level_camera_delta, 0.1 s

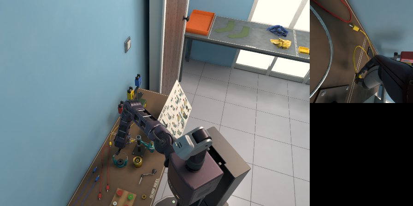R -144 1330 830, 58 79 21, -55 18 82, 1, tips 13 30 104, 13 50 105, 6 38 53, -9 36 47, -18 35 43. Base. Camera 1373, 1 74 67, 100 -2 0

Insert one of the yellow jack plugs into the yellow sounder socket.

R500500500500500500499t501513495i503485494m500500500r500500500l501500500 B500500500
